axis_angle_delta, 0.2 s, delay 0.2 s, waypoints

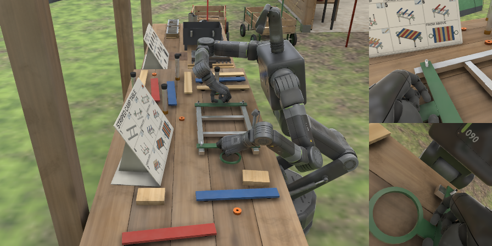R 324 -21 826, 1 -1 -100, -100 3 -1, 13, tips 17 27 107, 18 65 108, 6 45 62, -10 43 56, -22 42 51. L 336 406 830, 3 -55 -84, -100 3 -5, 13, tips 18 -27 107, 18 -65 108, 6 -45 62, -10 -43 56, -22 -42 50. Base. Camera 540 1693 1717, -1 -86 -51, -100 2 -1

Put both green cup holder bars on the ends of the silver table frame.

right position: 0.0 0.0 1.0; rotation: 0.44 0.64 0.63 0.8; gripper: 2.3; thumb: -0.1 -0.8 0.0; index: -0.1 0.9 0.0; middle: 0.0 -0.1 0.5; ring: 0.0 -0.2 0.4; little: 0.1 -0.2 0.2
left position: 0.0 0.0 1.0; rotation: 0.77 -0.22 -0.59 0.2; gripper: 2.4; thumb: -0.1 1.0 0.1; index: -0.1 -1.0 0.0; middle: 0.0 0.2 0.6; ring: 0.0 0.0 0.3; little: 0.1 0.3 0.3
base: 0.0 -0.1 0.0
